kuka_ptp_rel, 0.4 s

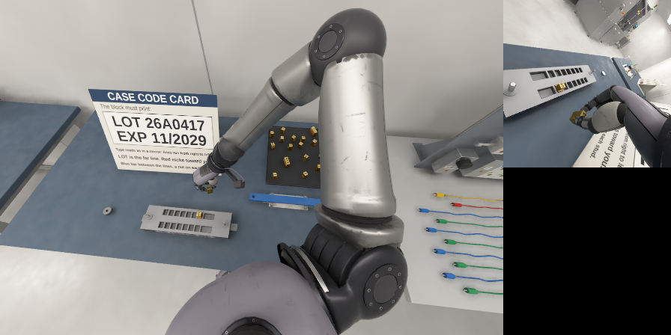R joints 130 20 24 121 -142 9 63, 391 -4 99, 0 0 -100, 18 98 0, 2, tips 12 30 105, 13 51 105, 6 37 56, -8 35 49. Torso joints 838. Base. Head -25 59. Camera 112 -30 644, 46 -21 -86, -42 -91 0

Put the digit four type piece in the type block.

PTP_REL {A1 -2.01, A2 -22.20, A3 -1.87, A4 -17.54, A5 -0.06, A6 26.88, A7 -10.59}
GRIP(0.0)
